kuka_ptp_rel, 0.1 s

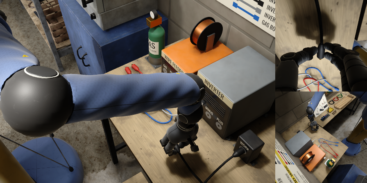R joints 50 115 -82 104 -56 17 -65, 276 -862 76, 4 15 -99, -85 53 4, 16, tips 0 -21 176, 15 16 178, -15 19 178. Torso joints 774. Base. Camera -212 -1103 1011, 51 42 -75, 59 -80 -6

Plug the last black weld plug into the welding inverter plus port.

PTP_REL {A1 1.73, A2 -0.48, A3 0.08, A4 -0.42, A5 -0.26, A6 -1.46, A7 9.26}
GRIP(0.4)
SET_thumb({thumb_x 0.0, thumb_y 1.0, thumb_z 0.0})
SET_middle({middle_x 0.0, middle_y -1.0, middle_z 0.0})
